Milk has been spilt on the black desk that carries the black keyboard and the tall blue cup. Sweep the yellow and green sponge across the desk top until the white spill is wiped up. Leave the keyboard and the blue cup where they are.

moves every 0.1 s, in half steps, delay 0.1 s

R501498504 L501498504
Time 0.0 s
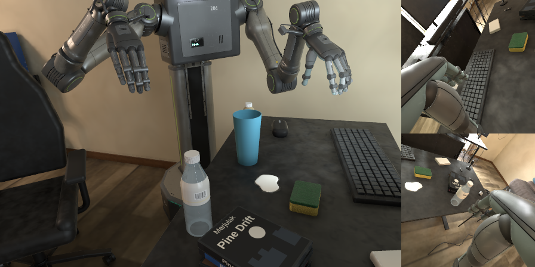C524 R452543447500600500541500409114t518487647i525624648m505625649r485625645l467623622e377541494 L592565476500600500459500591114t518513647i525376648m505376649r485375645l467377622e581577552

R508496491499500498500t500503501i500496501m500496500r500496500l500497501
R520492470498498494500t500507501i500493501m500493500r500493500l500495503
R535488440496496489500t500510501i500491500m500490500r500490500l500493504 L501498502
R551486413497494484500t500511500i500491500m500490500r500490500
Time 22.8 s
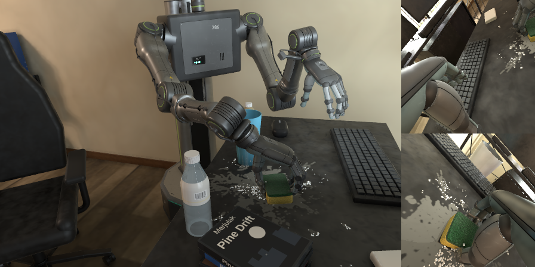C524 R542612408507599493600493500054t519519649i525591649m505591649r485587645l467588630e472566481 L592585476500600500459500591114t518513647i525376648m505376649r485375645l467377622e581597552

R447500511
R447500513
R448500515
R448500515
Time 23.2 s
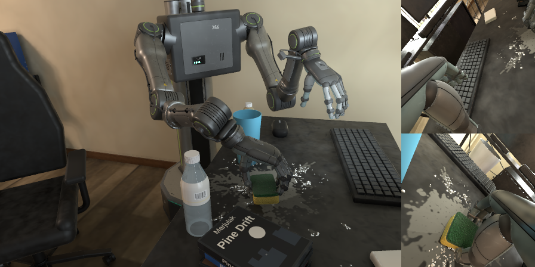C524 R535612409507599492600492498054t519519649i525591649m505591649r485587645l467588630e465573482 L592585476500600500459500591114t518513647i525376648m505376649r485375645l467377622e581597552

R446500514
R447500513
R448500515
R447500513
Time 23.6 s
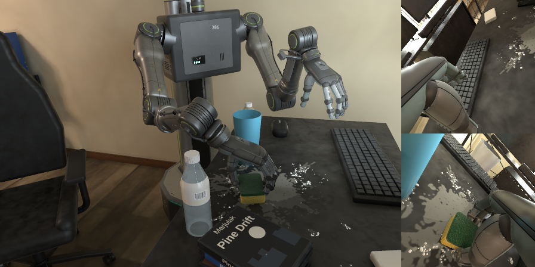C524 R526612411507599492600492498054t519519649i525591649m505591649r485587645l467588630e457578483 L592585476500600500459500591114t518513647i525376648m505376649r485375645l467377622e581597552

R448500507
R448500502
R451500493
R456500489
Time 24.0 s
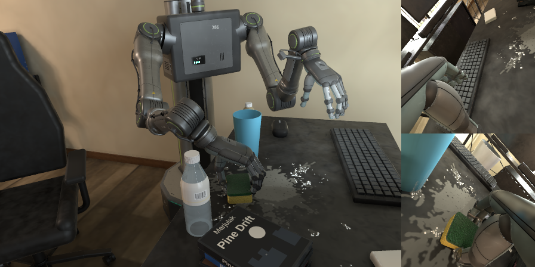C524 R518612411507599492600492498054t519519649i525591649m505591649r485587645l467588630e450581483 L592585476500600500459500591114t518513647i525376648m505376649r485375645l467377622e581597552

R470500491
hold
hold
hold
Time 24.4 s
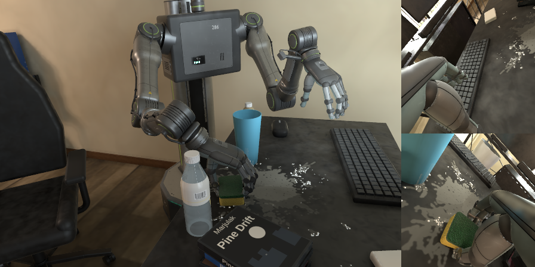C524 R513612409508599493600492498054t519519649i525591649m505591649r485587645l467588630e447580483 L592585476500600500459500591114t518513647i525376648m505376649r485375645l467377622e581597552

hold
hold
hold
hold
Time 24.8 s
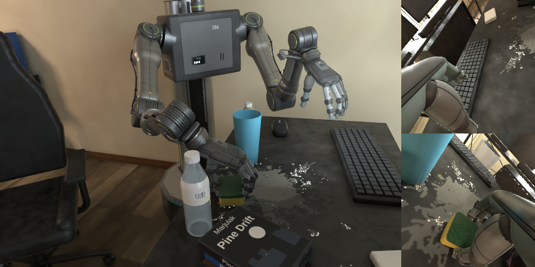C524 R513612409507599493600492498054t519519649i525591649m505591649r485587645l467588630e447580483 L592585476500600500459500591114t518513647i525376648m505376649r485375645l467377622e580597551

hold
hold
hold
L501492502
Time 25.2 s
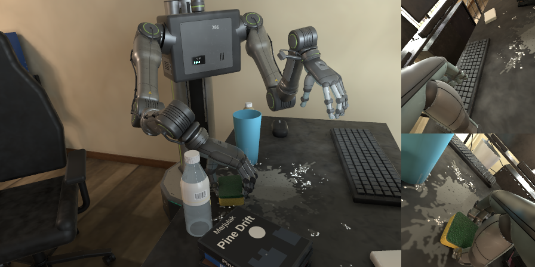C524 R513612409507599493600492498054t519519649i525591649m505591649r485587645l467588630e447580483 L592585476500600500459500591114t518513647i525376648m505376649r485375645l467377622e580597551

Re507488502 L501486502e502486499
R499502503e508482504 L501476502e503478501
Re508474506 L501468502e501468502
Re508470506 L499462503e501462502
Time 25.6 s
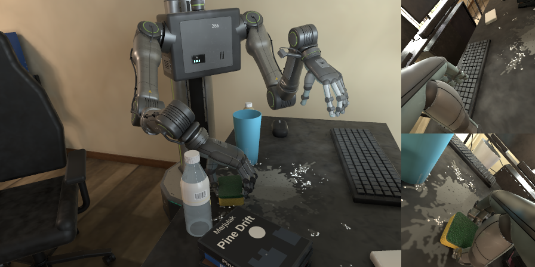C524 R512612409507599493600493498054t519519649i525591649m505591649r485587645l467588630e447579483 L592582476500600500459500591114t518513647i525376648m505376649r485375645l467377622e581595551

Re509466508 L501456502e501456502
Re511462507 L501452502e502452499
Re511460507 L501448502e502448499
Re511458507 L501446502e502446499
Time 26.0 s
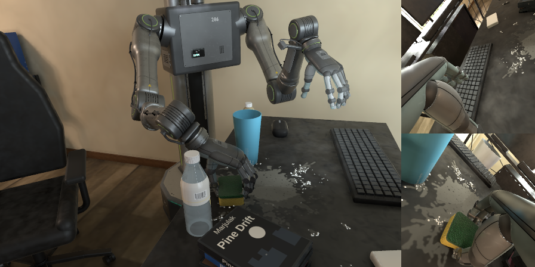C524 R513612409507599493600493499054t519519649i525591649m505591649r485587645l467588630e447574484 L592575476500600500459500591114t518513647i525376648m505376649r485375645l467377622e581588551

Re511456507 L501444502e502446499
Re513454506 L501446502e503448501
R501500504e512454504 L499450503e501450502
Re512458504 L499456503e501456502
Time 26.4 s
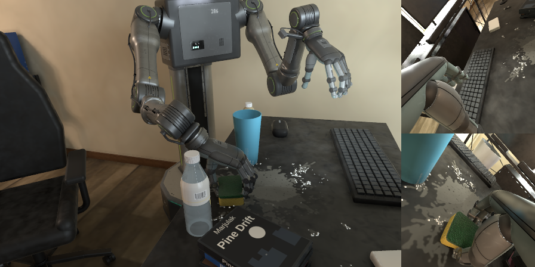C524 R512612409507599493600493498054t519519648i525591649m505591649r485587645l467588630e448568485 L592566476500600500459500591114t518513647i525376648m505376649r485375645l467377622e581580551

Re511464503 L499464503e501464502
R499498503e511470501 L501470502e503470501
Re508476499 L501478502e502478499
hold
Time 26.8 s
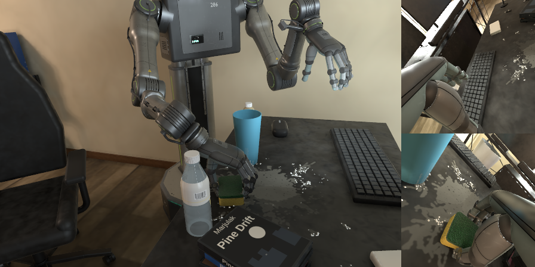C524 R513612409507599493600493498054t519519648i525591649m505591649r485587645l467588630e449562486 L592561476500600500459500591114t518513647i525376648m505376649r485375645l467377622e580573551

hold
hold
hold
R499498496498516501500
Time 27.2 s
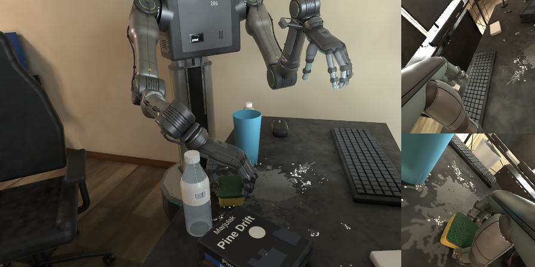C524 R513612409507599493600493499054t519519648i525591649m505591649r485587645l467588630e449561487 L592560476500600500459500591114t518513647i525376648m505376649r485375645l467377622e580572551

R496498489498530501500
R494498483498542501500
R494498481498546501500
R496498480496548501500
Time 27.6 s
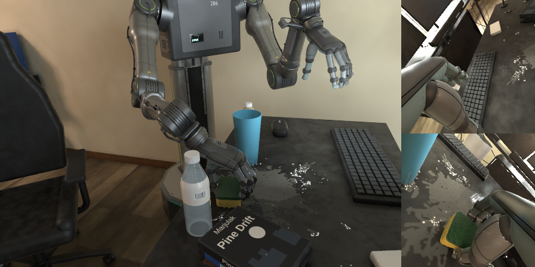C524 R512612407505599491598493483054t519519648i525591649m505591649r485587645l467588630e448564488 L592560476500600500459500591114t518513647i525376648m505376649r485375645l467377622e580572551

R496498480496548501500
R495498478496548499500
R495498478496550499500
R494498477496550501500
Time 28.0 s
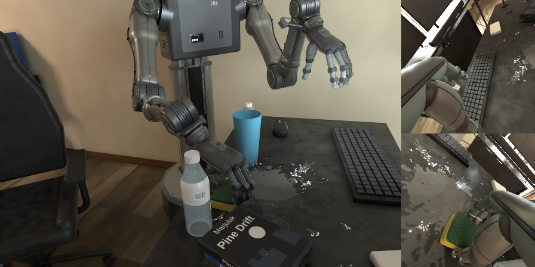C524 R511612404502599489591493460054t519519649i525591649m505591649r485587645l467588630e447569492 L592560476500600500459500591114t518513647i525376648m505376649r485375645l467377622e580572551

R493498473496550501500
R492498471496548501500
R489498472496546501500
R484498484498540501500
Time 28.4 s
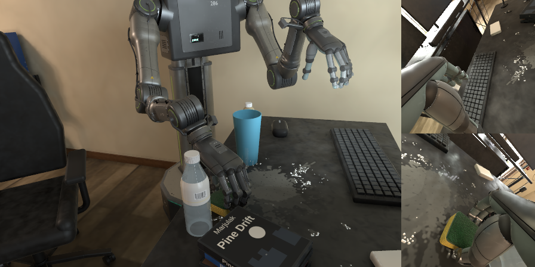C524 R510612399498599487575493434054t519519649i525591649m505591649r485587645l467588630e449571494 L592560476500600500459500591114t518513647i525376648m505376649r485375645l467377622e580572551

R480498496498528501500
R477498518500510500500
R476498535502492499500
R475498546504480499500
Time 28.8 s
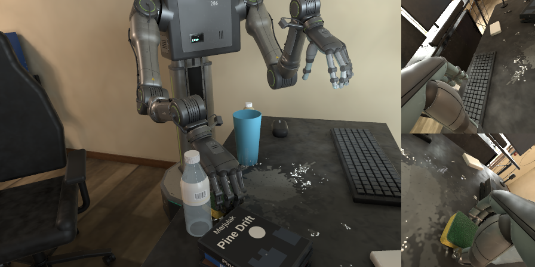C524 R506612398496599487565493424054t519519649i525591649m505591649r485587645l467588630e450573496 L592560476500600500459500591114t518513647i525376648m505376649r485375645l467377622e580572551

R475498551504474499500
R477498552503472497500
R478500554503472497500
R478498554506472498500
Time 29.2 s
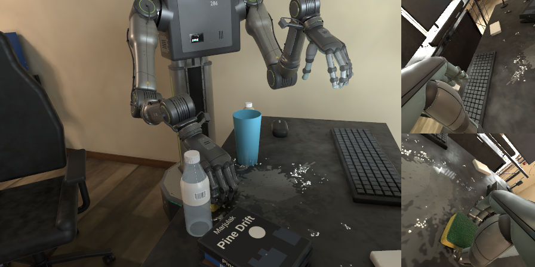C524 R503612406499599488575493434054t519519648i525591649m505591649r485587645l467588630e443577499 L592560476500600500459500591114t518513647i525376648m505376649r485375645l467377622e580572551

R478498554506474498500
R480498553504474499500
R480500553504476499500
R478498554502478499500
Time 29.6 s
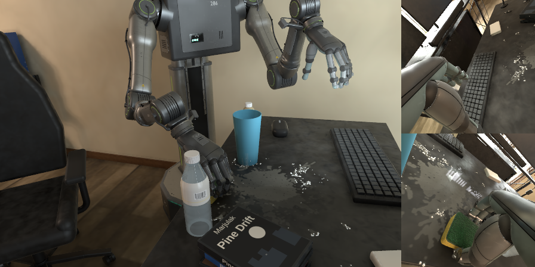C524 R499612414501599490583494445054t518519648i525591649m505591649r485587645l467588630e436580502 L592560476500600500459500591114t518513647i525376648m505376649r485375645l467377622e581572551

R480498553502480499500
R485498556502484499500
R493500555
R502498556504498501500
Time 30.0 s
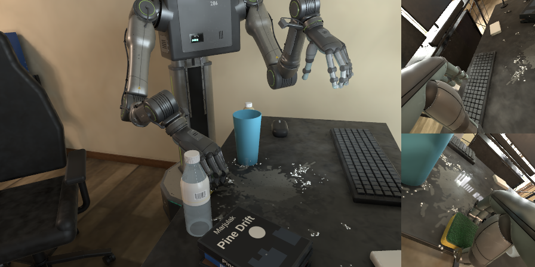C524 R496612423502600491589494454054t518519648i525591649m505591649r485587645l467588630e430583506 L592560476500600500459500591114t518513647i525376648m505376649r485375645l467377622e581572551

R510500556504506501500
R516498556504512501500
R521500556502518499500
R522498554502524499500
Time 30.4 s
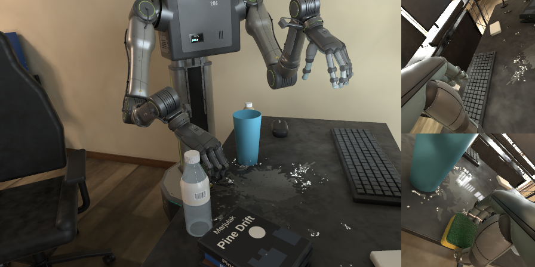C524 R497612431502600492587495451054t518519648i525591649m505591649r485587645l467588630e430587511 L592560476500600500459500591114t518513647i525376648m505376649r485375645l467377622e581572551

R523500556504530499500
R522498554506536498500
R523498551505542496500
R523500549505546496500
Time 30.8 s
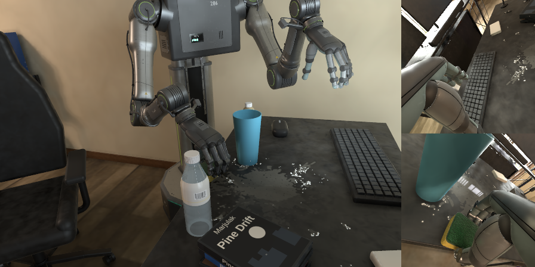C524 R501612439502600494577495437054t518519648i525591649m505591649r485587645l467588630e434593520 L592560476500600500459500591114t518513647i525376648m505376649r485375645l467377622e581572551

R522500547505548496500
R520500546505548496500
R516498543505548496500
R516498541505546496500
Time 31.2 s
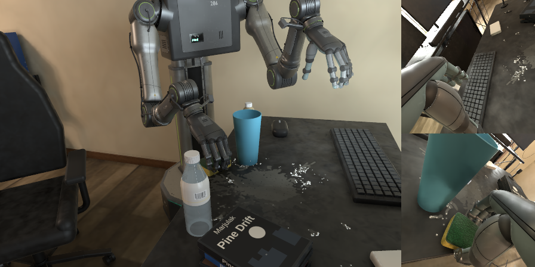C524 R504612446502600495560495420054t518519648i525591649m505591649r485587645l467588630e443598530 L592560476500600500459500591114t518513647i525376648m505376649r485375645l467377622e581572551

R515500537504542494500
R511500526503530497500
hold
R503500508
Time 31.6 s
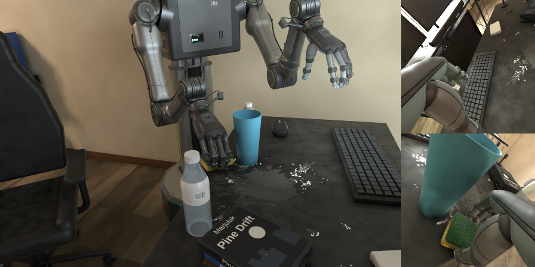C524 R506612451504600497539495408054t518519648i525591649m505591649r485587645l467588630e452601539 L592560476500600500459500591114t518513647i525376648m505376649r485375645l467377622e581572551

hold
hold
hold
R507500515501508497500
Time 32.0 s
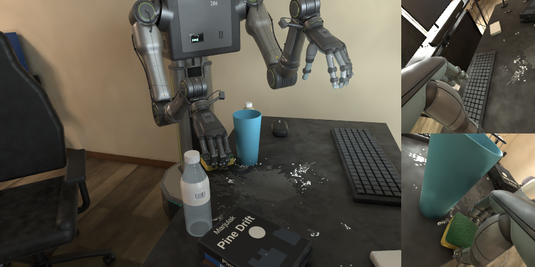C524 R506612452504600497537496407054t518519648i525591649m505591649r485587645l467588630e454601540 L592560476500600500459500591114t518513647i525376648m505376649r485375645l467377622e581572551

R512500523501514497500
R515500531501518497500
R514500529501518497500
R512500523501514497500
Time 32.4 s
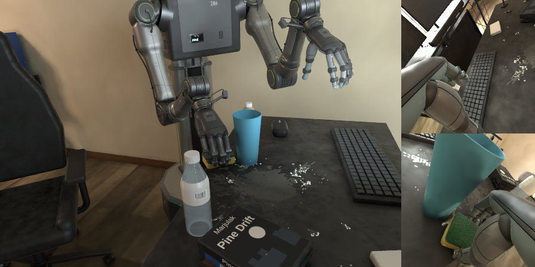C524 R508612455505600497530495405054t518519648i525591649m505591649r485587645l467588630e457601543 L592560476500600500459500591114t518513647i525376648m505376649r485375645l467377622e581572551

R508500518501510497500
R504500507502502499500
R501500496500496500500
R499502485501488502500
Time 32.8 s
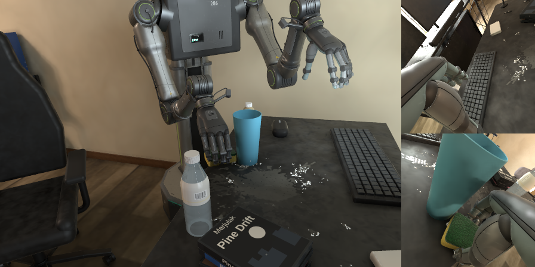C524 R509612457505600497526496404054t518519648i525591649m505591649r485587645l467588630e461602548 L592560476500600500459500591114t518513647i525376648m505376649r485375645l467377622e581572551

R499500479501482502500
R501500470499474503500
R501498466498468501500
R503498463498462501500
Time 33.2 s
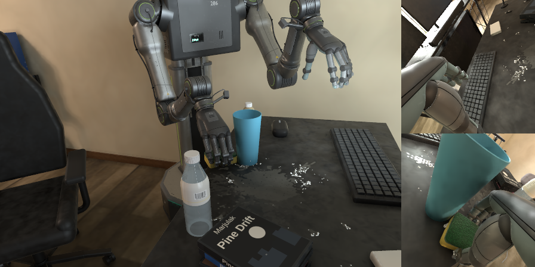C524 R509613453504600497536496407054t519518649i525591649m505590649r485587645l467588630e458601542 L592560476500600500459500591114t518513647i525376648m505376649r485375645l467377622e581572551

R505498465498456501500
R507498464498452501500
R510498465500452500500
R514498466500452500500
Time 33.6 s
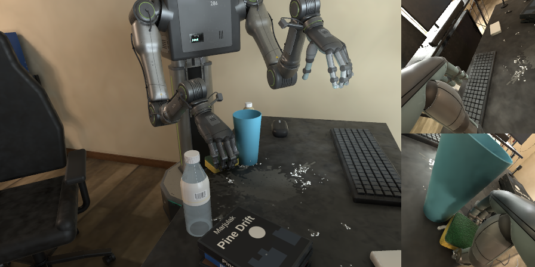C524 R510613447503600498558496419054t519518649i525591649m505590649r485587645l467588630e451598533 L592560476500600500459500591114t518513647i525376648m505376649r485375645l467377622e581572551

R515498468499452498500
R517498469499450498500
R518498471499450498500
R522496472499450498500
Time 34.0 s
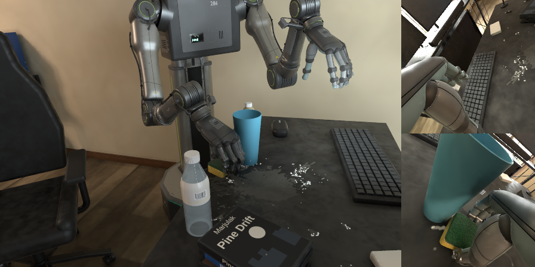C524 R512613442503600499576497435054t519518649i525591649m505590649r485587645l467588630e446594522 L592560476500600500459500591114t518513647i525376648m505376649r485375645l467377622e581572551

R523498473499452498500
R526498477499452498500
R527498479499452498500
R529498480499452498500
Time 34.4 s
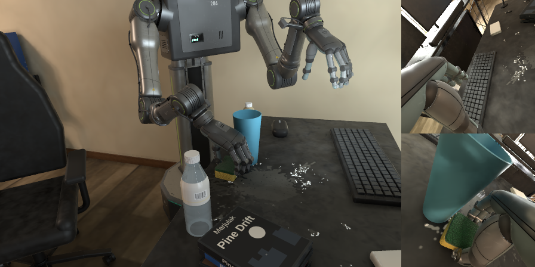C524 R516613438504600500591496459055t519518649i525591649m505590649r485587645l467588630e446587512 L592560476500600500459500591114t518513647i525376648m505376649r485375645l467377622e580572551

R530498482500452500500
R530498484500452500500
R532498487500452500500
R532498489501452497500
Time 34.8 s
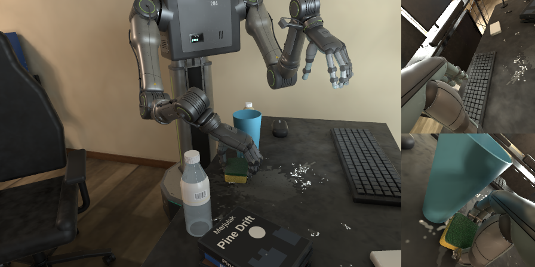C524 R521613434504600501599497489055t519518649i525591649m505590649r485587645l467588630e450580503 L592560476500600500459500591114t518513647i525376648m505376649r485375645l467377622e580572551

R535498492501452497500
R536498494500452500500
R537498496500452500500
R535498499500452500500
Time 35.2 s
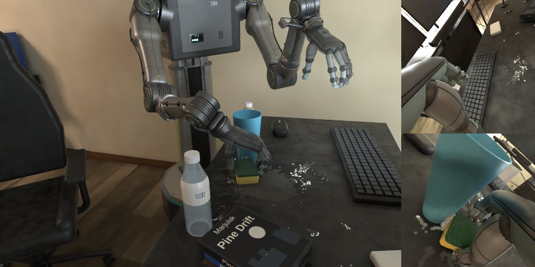C524 R527613432503600502599496516055t519518649i525591649m505590649r485587645l467588630e457570495 L592560476500600500459500591114t518513647i525376648m505376649r485375645l467377622e580572551

R536498501500454500500
R536498507500460500500
R535498511500470500500
R535498516500480500500
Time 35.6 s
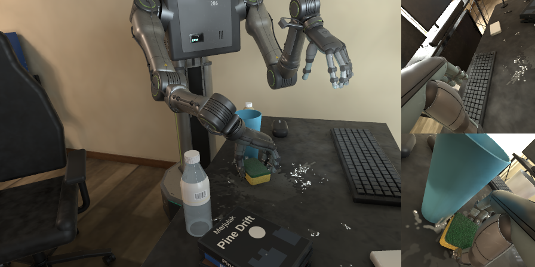C524 R533613432503600503591496541055t519518649i525591649m505590649r485587645l467588630e467558489 L592560476500600500459500591114t518513647i525376648m505376649r485375645l467377622e580572551

R535498518500486500500
R534498518500488500500
R531498517500490500500
R528498514500492500500
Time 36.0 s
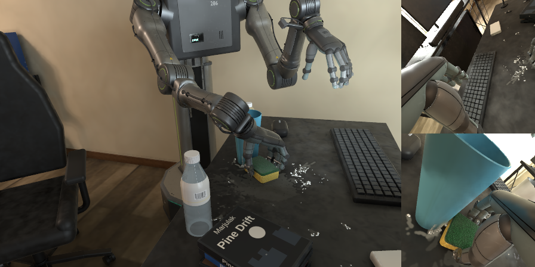C524 R538613434502600504588496548055t519518649i525591649m505590649r485587645l467588630e474552487 L592560476500600500459500591114t518513647i525376648m505376649r485375645l467377622e580572551

R523498507
R516496492500508500500
R511488477499518498500
R504470469497526499500
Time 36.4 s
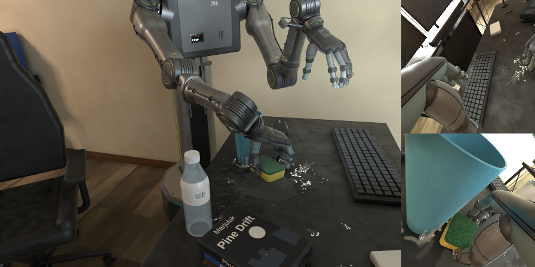C524 R542612434502600504587496549055t519518649i525591649m505590649r485587645l467588630e478548486 L592560476500600500459500591114t518513647i525376648m505376649r485375645l467377622e580572551

R501452466495530497500
R500448468495534497500
R499458473496538499500
R503472478497542499500
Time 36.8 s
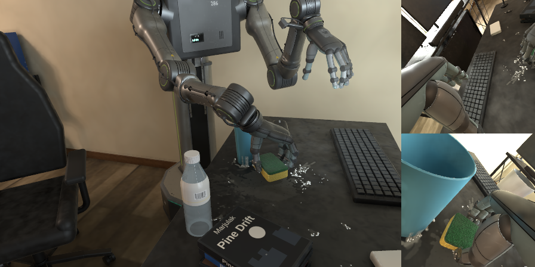C524 R543606428503600501594496533055t519518649i525591649m505590649r485587645l467588630e476549486 L592560476500600500459500591114t518513647i525376648m505376649r485375645l467377622e580572551

R504484480498546501500
R504488480496548501500
R504492480496548501500
R504492480496548501500
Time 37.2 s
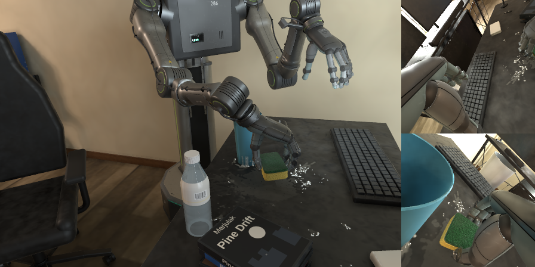C524 R544604424503600499600497507055t519518649i525591649m505590649r485587645l467588630e472555488 L592560476500600500459500591114t518513647i525376648m505376649r485375645l467377622e580572551

R504494480498548501500
R505494477496548501500
R505496477496548501500
R505498477496548501500
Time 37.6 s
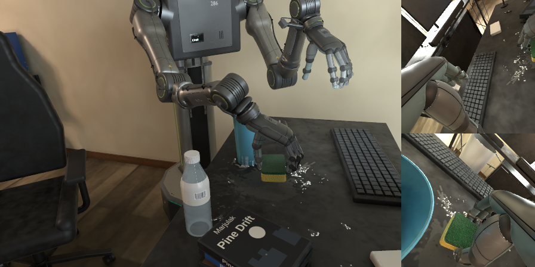C524 R544603420501600498598498480055t519518649i525591649m505590649r485587645l467588630e471560492 L592560476500600500459500591114t518513647i525376648m505376649r485375645l467377622e580572551

R505498477496548501500
R506502475498548501500
R506504473498548501500
R506506473498548501500
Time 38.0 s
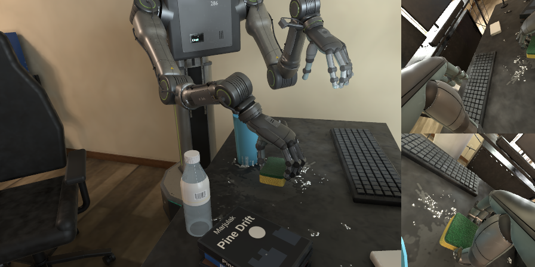C524 R545603415500600497589498454055t519518649i525591649m505590649r485587645l467588630e473563494 L592560476500600500459500591114t518513647i525376648m505376649r485375645l467377622e580572551

R506506473496548501500
R506508473497548503500
R506508473497546503500
R505508477499540503500
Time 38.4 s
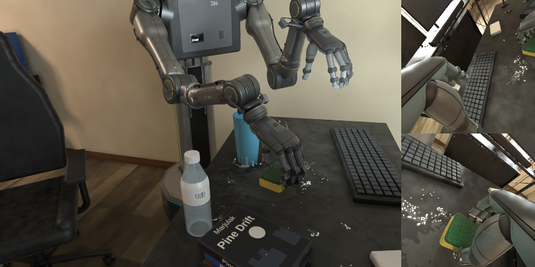C524 R546605410498600496572499431055t519518649i525591649m505590649r485587645l467588630e476563496 L592560476500600500459500591114t518513647i525376648m505376649r485375645l467377622e580572551

R505504484498530501500
R503500491498518501500
hold
hold
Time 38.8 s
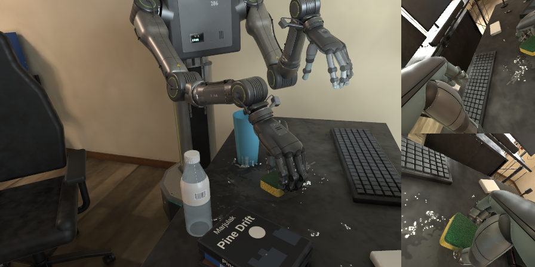C524 R547606407497600496560499420055t519518649i525591649m505590649r485587645l467588630e480561496 L592560476500600500459500591114t518513647i525376648m505376649r485375645l467377622e580572551

R499498503
hold
hold
hold
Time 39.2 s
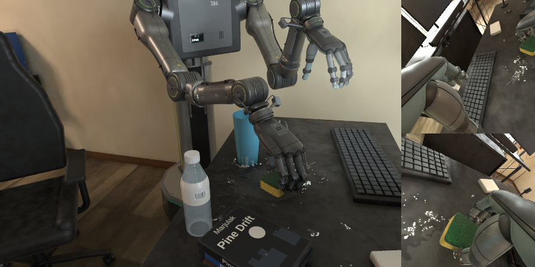C524 R547606407497600496560499420055t519518649i525591649m505590649r485587645l467588630e480561496 L592560476500600500459500591114t518513647i525376648m505376649r485375645l467377622e580572551

hold
R499498503
hold
hold
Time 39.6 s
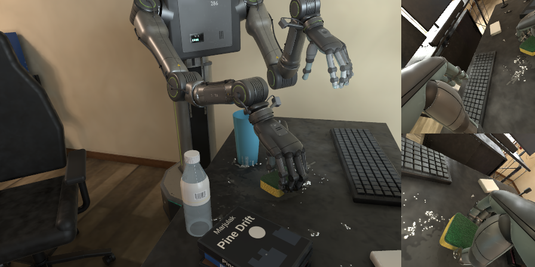C524 R547606407497600496560499420055t519518649i525591649m505590649r485587645l467588630e480561497 L592560476500600500459500591114t518513647i525376648m505376649r485375645l467377622e580572551

R499512503
R499526503
R499534504
R504530505
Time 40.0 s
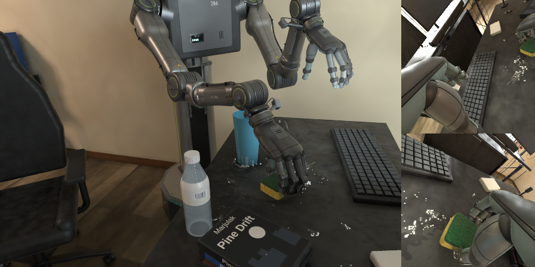C524 R547609407497600496560499420055t519518649i525591649m505590649r485587645l467588630e480561497 L592560476500600500459500591114t518513647i525376648m505376649r485375645l467377622e580572551

R516518509
R528508516500502500500
R539500521
R542500524
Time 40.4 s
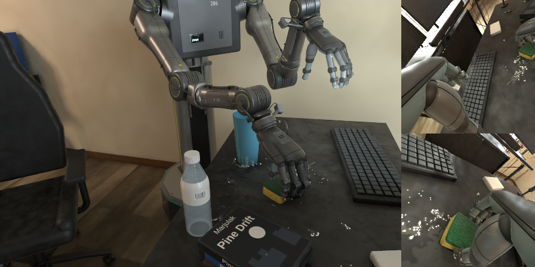C524 R550612408497600496559499419055t518518649i525591649m505590649r485587645l467588630e482561497 L592560476500600500459500591114t518513647i525376648m505376649r485375645l467377622e580572551

R541500522
R543500522
R543498522
R543498522
